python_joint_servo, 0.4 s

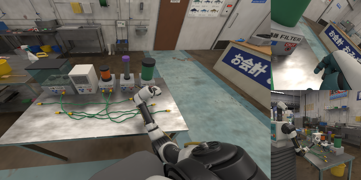R joints 17 7 96 -41 -84 60, 493 -399 102, 14 -26 -96, 39 -88 29, 22, tips 15 21 124, 15 72 125, 7 44 74, -10 40 66, -22 39 59. Torso joints 354. Base. Head -24 42. Camera 83 -38 659, 66 -30 -69, -41 -91 1
arm.servo_j([0.301, 0.116, 1.672, -0.715, -1.473, 1.050])
arm.gripper.move(0.022)
arm.move_thumb(0.015, 0.021, 0.124)
arm.move_index(0.015, 0.072, 0.125)
arm.move_middle(0.007, 0.044, 0.074)
arm.move_ring(-0.010, 0.040, 0.066)
arm.move_little(-0.022, 0.039, 0.059)
torso.move(0.354)
base.move(0.000, 0.000, 0.000)
head.move(-0.420, 0.733)

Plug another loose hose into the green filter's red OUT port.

arm.servo_j([0.235, 0.159, 1.766, -0.664, -1.522, 0.726])
arm.move_index(0.015, 0.073, 0.125)
arm.move_little(-0.021, 0.039, 0.059)
head.move(-0.418, 0.733)
